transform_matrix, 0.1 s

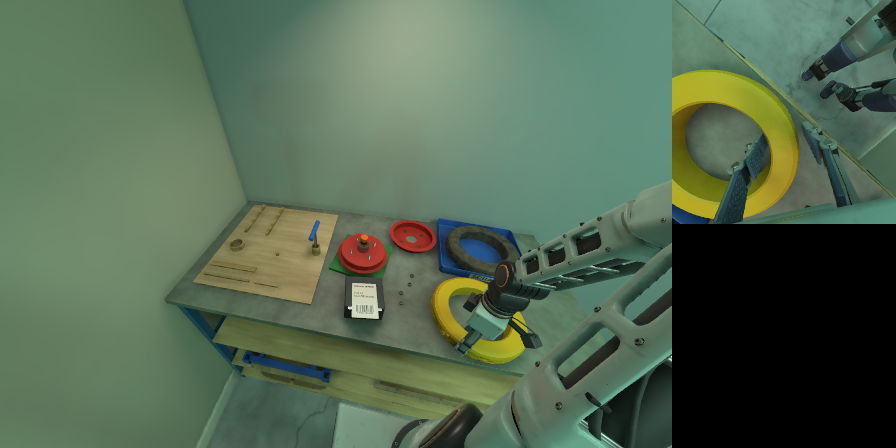R 326 -151 947, 1 0 -100, -84 54 -1, 62. Base. Camera 3 151 1593, 74 14 -65, 19 -98 0
matrix: -0.545 -0.839 0.008 0.326 -0.839 0.545 0.001 -0.151 -0.005 -0.007 -1.000 0.947; gripper: 0.062
base: 0.000 0.000 0.000

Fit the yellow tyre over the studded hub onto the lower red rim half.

matrix: -0.545 -0.839 0.009 0.326 -0.839 0.545 0.000 -0.151 -0.004 -0.008 -1.000 0.947; gripper: 0.022
